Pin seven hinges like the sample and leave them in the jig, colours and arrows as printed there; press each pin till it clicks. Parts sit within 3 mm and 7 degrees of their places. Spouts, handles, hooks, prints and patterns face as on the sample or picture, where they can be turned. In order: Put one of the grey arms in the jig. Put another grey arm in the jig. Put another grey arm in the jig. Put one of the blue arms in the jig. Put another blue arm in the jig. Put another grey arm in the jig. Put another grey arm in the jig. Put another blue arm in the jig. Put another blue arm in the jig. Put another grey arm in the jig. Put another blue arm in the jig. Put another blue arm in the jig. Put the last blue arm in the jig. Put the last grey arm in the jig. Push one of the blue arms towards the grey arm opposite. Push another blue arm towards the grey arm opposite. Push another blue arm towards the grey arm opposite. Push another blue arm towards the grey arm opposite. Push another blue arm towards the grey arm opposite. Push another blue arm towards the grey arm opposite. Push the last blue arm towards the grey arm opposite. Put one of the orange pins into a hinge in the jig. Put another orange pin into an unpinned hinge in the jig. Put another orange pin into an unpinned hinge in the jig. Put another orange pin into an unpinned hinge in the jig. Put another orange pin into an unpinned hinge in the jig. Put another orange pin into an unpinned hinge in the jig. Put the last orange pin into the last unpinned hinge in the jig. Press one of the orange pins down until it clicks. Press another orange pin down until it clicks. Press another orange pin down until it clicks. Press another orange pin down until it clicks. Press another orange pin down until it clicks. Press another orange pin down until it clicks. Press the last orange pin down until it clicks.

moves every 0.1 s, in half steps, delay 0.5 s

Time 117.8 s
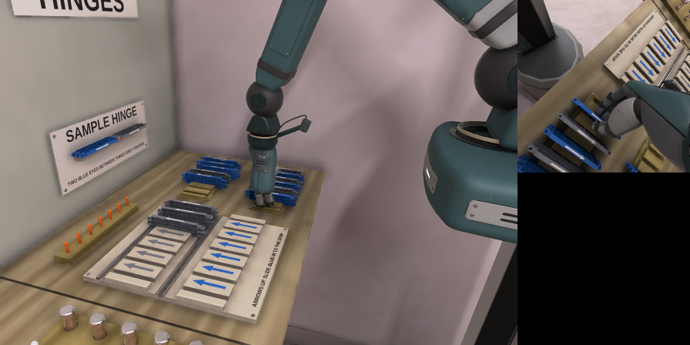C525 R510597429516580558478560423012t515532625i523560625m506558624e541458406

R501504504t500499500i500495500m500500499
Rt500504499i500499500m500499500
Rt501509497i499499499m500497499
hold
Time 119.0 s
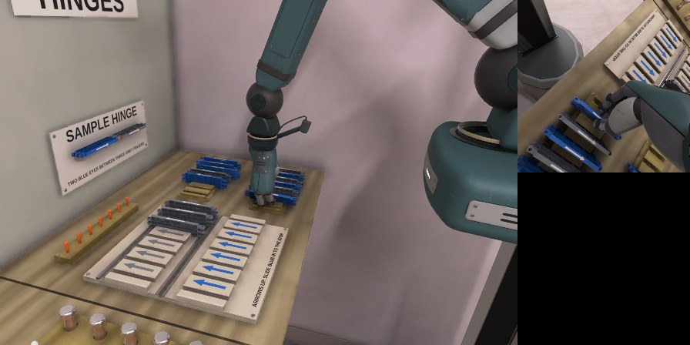C525 R511597429516580558478560423004t515536624i524556625m507555626e541459407

R493448473500498500500
R482456444
R472472417500498500500
R466486403
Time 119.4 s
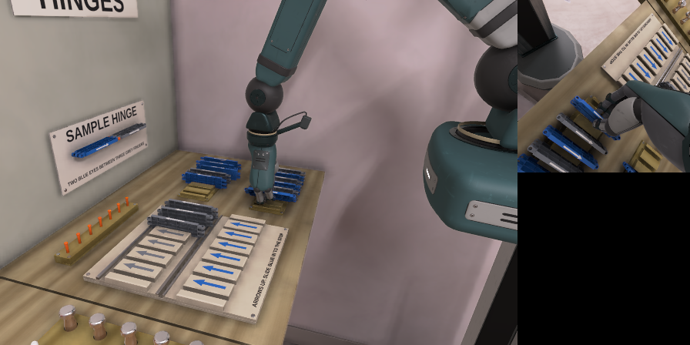C525 R510594428516580558478560423004t515537624i524556625m507555626e542456405

R467496399500498500500
R467500399
R466500397
R466502397
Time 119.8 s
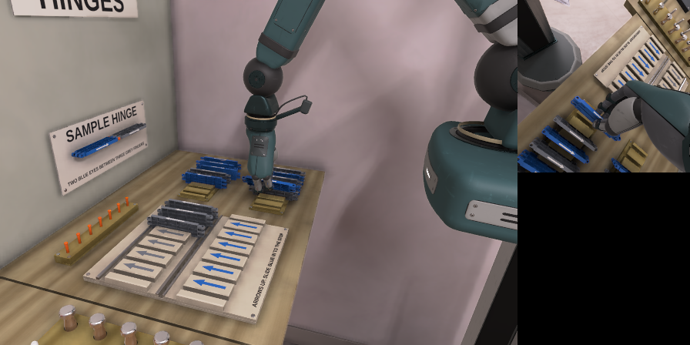C525 R508584421515580558479560423004t515536625i524556625m506555626e547450399

R465502399
R466506400500502500500
R469514406
R476526432500502500500
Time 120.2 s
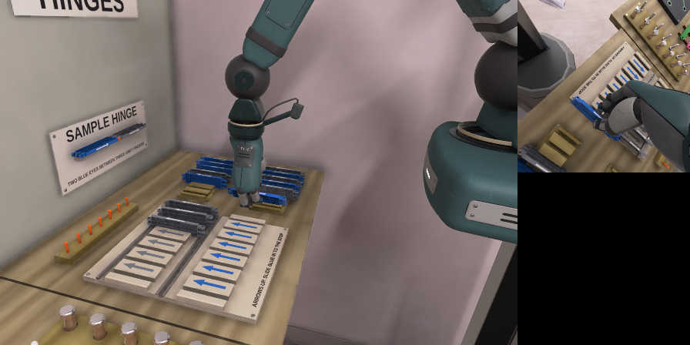C525 R501583400515580558480560423004t515537625i524556625m506555626e545450388

R485532461
R493524482
R498512493
R499504499
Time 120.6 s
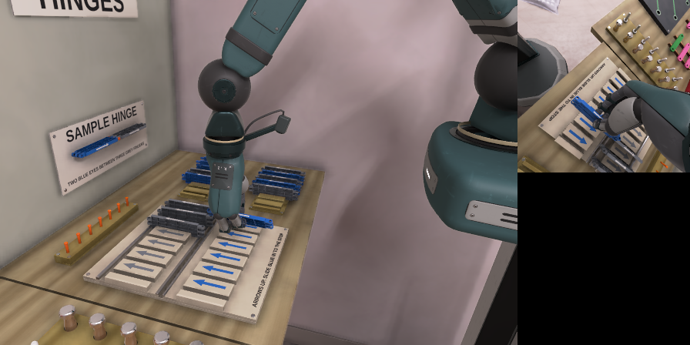C525 R494583379515580558480560423004t515537625i524556625m506555626e541453376

hold
hold
R500500500
R500500500500502500500
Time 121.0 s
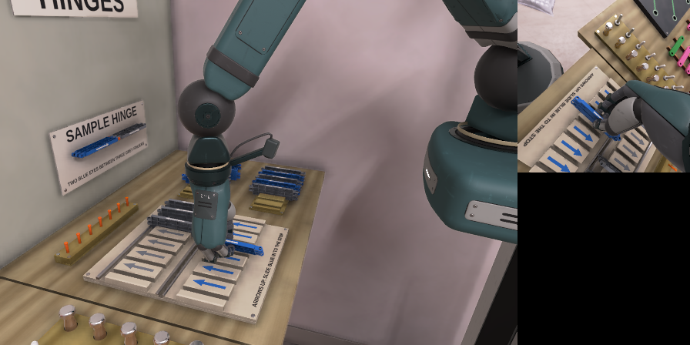C525 R490588368516580558480560423004t515537625i524556625m506555626e537459371

hold
hold
R506510511500496500500
R509518520500492500500
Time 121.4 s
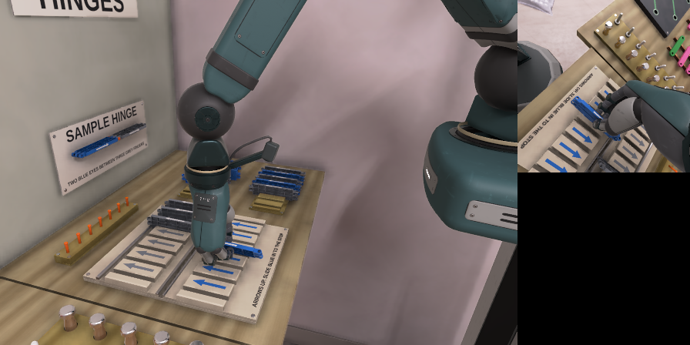C525 R490589368516580558479560423004t515537625i524556625m506555626e536459370

R507520521500492500500
R504516515
R503510508
R501506504
